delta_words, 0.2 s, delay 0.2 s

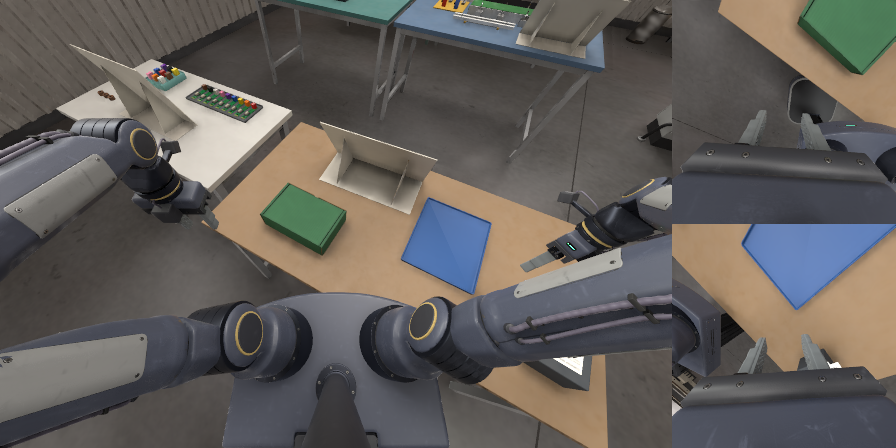R 483 521 188, -26 96 -12, 89 29 37, 50. L -310 443 256, 0 100 0, 100 0 0, 50. Base. Head 0 60. Camera 775, 0 87 50, 100 0 0

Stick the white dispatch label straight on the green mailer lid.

R right 115 down 50 near 45 tipnear 9 ccw 21 tipleft 12 L right 1 away 1 B500500500
